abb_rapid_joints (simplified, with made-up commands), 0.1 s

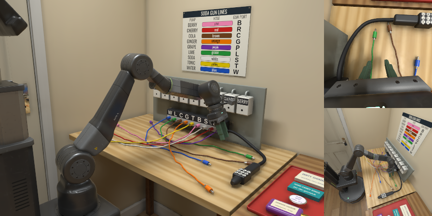R joints 11 44 60 -22 68 75, 660 -261 83, 7 -37 -93, -98 -18 0, 38. Torso joints 264. Base. Camera -368 -861 501, 70 68 -24, 70 -72 1
MoveAbsJ [11.4,44.3,60.2,-21.9,68.3,75.4], v10, fine, tool0;
g_MoveTo 37.7;
Set_torso [264.1];
Set_base [0.0,0.0,0.0];

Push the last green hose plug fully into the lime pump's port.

MoveAbsJ [15.1,49.5,53.7,-22.0,70.9,78.5], v400, fine, tool0;
Set_base [-0.1,0.0,0.0];
